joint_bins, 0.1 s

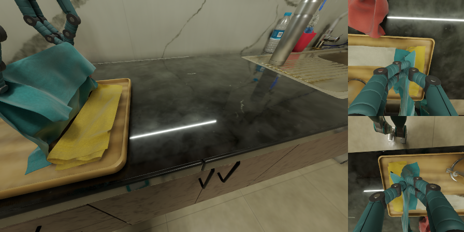R joints 114 3 -80 78 104 -82 -8, 305 202 1003, 1 -1 -100, -25 97 -1, 0, tips 0 -7 146, 12 6 148, -12 9 147. L joints 93 63 -81 86 -79 85 -35, 515 254 1002, 0 -1 -100, 23 -97 1, 0, tips 0 2 144, 12 1 144, -12 -5 148. Torso joints 489. Base. Head 0 42. Camera 192 0 1053, 74 0 -67, 0 -100 0

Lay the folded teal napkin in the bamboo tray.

127 132 124 134 128 132 129 0 128 128 128 128 128 128 128 128 128 127 124 127 127 127 126 130 0 128 128 128 128 128 128 128 128 128 128 128 128 128 128 128
